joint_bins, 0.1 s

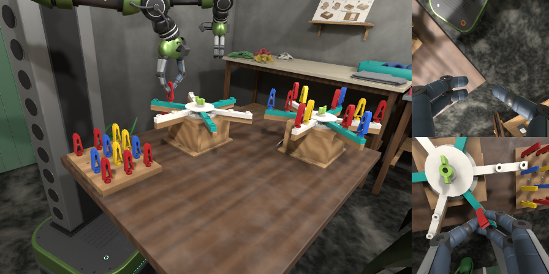R joints -50 -8 94 11 -53 156, 315 70 153, 1 -11 -99, -35 -93 10, 0, tips 0 -8 142, 12 16 147, -12 -3 141. L joints 32 -13 106 -40 -91 -95, 303 441 206, 0 0 -100, -47 88 0, 37, tips 0 28 130, 12 -27 131, -12 -26 131. Torso joints 832. Base. Camera 770 -590 354, -40 82 -42, 89 46 5

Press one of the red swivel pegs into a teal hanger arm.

128 128 128 128 128 128 2 128 127 128 128 129 128 128 129 128 128 128 128 128 128 128 76 128 128 128 128 128 128 128 128 128 128 128 128 128
